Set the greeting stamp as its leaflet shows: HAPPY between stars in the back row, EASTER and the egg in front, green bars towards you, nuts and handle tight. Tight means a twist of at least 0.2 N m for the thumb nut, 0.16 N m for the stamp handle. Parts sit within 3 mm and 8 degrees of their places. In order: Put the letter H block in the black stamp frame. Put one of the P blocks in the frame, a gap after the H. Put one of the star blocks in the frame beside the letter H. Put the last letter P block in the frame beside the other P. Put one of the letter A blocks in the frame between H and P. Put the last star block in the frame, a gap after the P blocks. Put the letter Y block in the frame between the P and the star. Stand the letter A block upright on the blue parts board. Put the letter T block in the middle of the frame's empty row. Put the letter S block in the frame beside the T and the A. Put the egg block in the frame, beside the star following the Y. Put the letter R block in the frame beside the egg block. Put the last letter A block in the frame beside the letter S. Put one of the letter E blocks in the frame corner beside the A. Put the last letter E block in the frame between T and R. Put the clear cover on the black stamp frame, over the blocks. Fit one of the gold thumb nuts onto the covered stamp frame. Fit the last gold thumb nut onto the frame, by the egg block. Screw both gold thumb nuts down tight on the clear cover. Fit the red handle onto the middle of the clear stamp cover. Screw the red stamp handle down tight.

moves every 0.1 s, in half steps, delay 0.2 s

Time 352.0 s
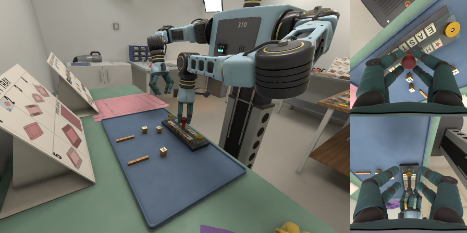C526 R489556434518594471585500552035t519475631i519526631m481525631r481475631e487494526 L514572395500600500503500400017t518517631i519483631m481483631r481517631e554509330

L504498500500482500500
hold
hold
hold
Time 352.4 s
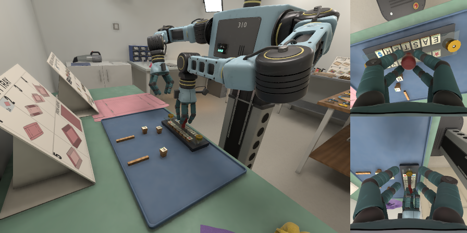C526 R489556434518594471585500552035t519475631i519526631m481525631r481475631e487494526 L514572395500600500529500404017t518517631i519483631m481483631r481517631e555512331

L502500500t500495500i500505500m500505500r500495500
hold
Lt500495500i500505500r500495500
Lt500495500i500505500m500505500r500495500
Lt500495500i500505500m500499500r500500499
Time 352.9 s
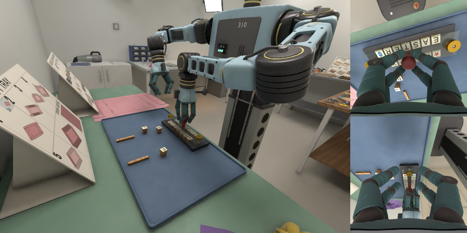C526 R489556434518594471585500552035t519475631i519526631m481525631r481475631e487494526 L514572395500600500529500404010t518513631i519487631m481487631r481513631e555512330

Lt500495500i500505500m500499500r500500499
Lt500494500i500505500
Lt500498499i500502499m500503499r500497499
Lt500496498i500506497m500508498r500492498
